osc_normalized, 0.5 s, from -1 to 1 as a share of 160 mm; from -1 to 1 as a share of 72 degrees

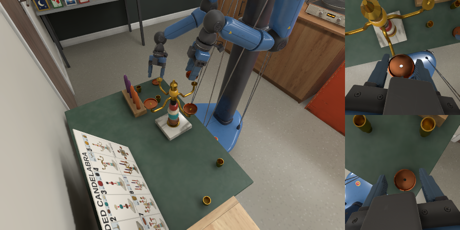R 404 -194 796, 36 30 -88, 64 -77 0, 68. L 379 123 1023, 27 -11 -96, -38 -92 0, 53. Base. Camera 783 640 1519, -33 -55 -77, -86 51 0

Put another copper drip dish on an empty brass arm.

[0.000, 0.000, 0.000, 0.000, 0.000, 0.000, -0.45, -0.018, 0.088, -0.082, 0.006, 0.021, 0.024, 0.07, 0.000, 0.000, 0.000]
